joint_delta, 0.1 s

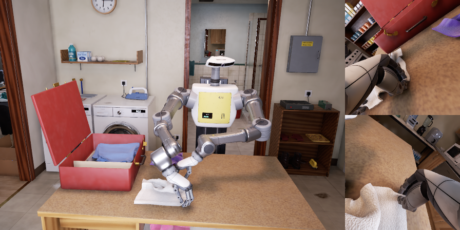R joints 74 29 -61 36 108 -64 -60, 820 -171 15, 0 0 -100, 31 95 0, 4, tips 18 45 130, 24 63 134, 7 67 134, -12 64 131. L joints 75 18 -77 82 78 -43 -3, 636 -185 18, 1 -6 -100, -18 98 -6, 6, tips 18 -46 130, 24 -64 133, 7 -73 134, -11 -71 132. Torso joints 656. Base. Camera 1920 -128 729, -96 -8 -27, -9 100 1

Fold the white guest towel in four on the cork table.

R499495502489500499492506t498493502i500500500m500500500r500498500 L499499499497503498498503t498505502i500498501m500503500r500504500 B500500500
